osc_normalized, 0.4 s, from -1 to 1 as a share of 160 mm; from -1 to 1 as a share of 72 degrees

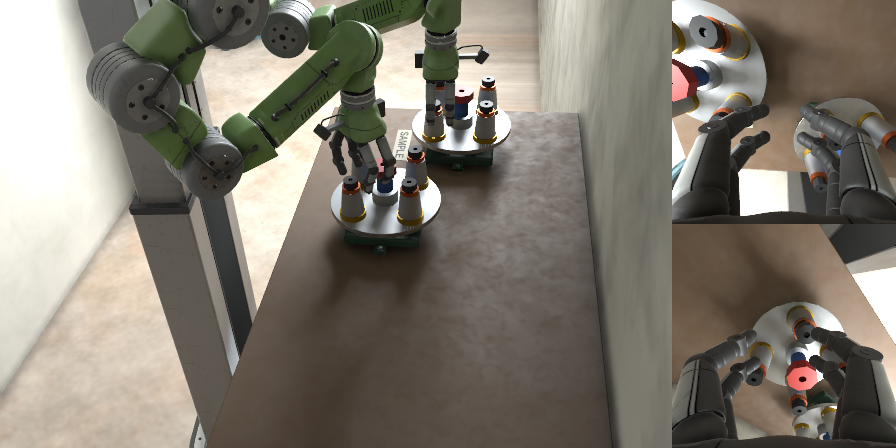R 250 -55 173, -1 0 -100, -66 75 1, 60, tips 18 -37 147, 18 38 147, -18 38 147, -18 -37 146. L 396 144 178, 0 0 -100, -5 -100 0, 33, tips 19 25 147, 18 -24 147, -18 -24 147, -18 24 147. Base. Camera 361 -1171 960, -12 77 -63, 99 8 -8

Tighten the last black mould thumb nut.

[0.554, -0.331, 0.034, -0.001, -0.003, 0.000, 0.05, 0.000, 0.000, 0.000, 0.000, 0.000, 0.000, 0.000, 0.000, 0.000, 0.000, 0.000, 0.000, 0.000, 0.000, 0.000, 0.000, 0.000, 0.000, 0.47, 0.000, 0.000, 0.000, 0.000, 0.000, 0.000, 0.000, 0.000, 0.000, 0.000, 0.000, 0.000, 0.000, 0.000, 0.000]
